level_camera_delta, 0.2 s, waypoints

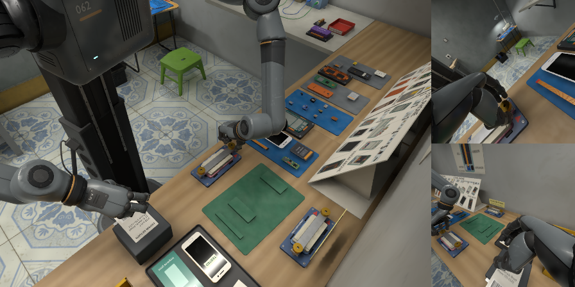R -187 617 375, 27 82 51, 88 0 -48, 34, tips 17 21 123, 26 72 124, 6 72 125, -13 40 67. L 73 761 675, -2 100 3, 57 4 -82, 31, tips 17 -23 123, 26 -71 125, 6 -70 124, -13 -40 67. Base. Camera 819, 1 75 66, 100 -2 0

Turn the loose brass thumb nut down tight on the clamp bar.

R500500500500500500501t499500500i500500500m500500500r500500500 L500500501499443501499t500500500i500500500m500500500r500500499 B500500500
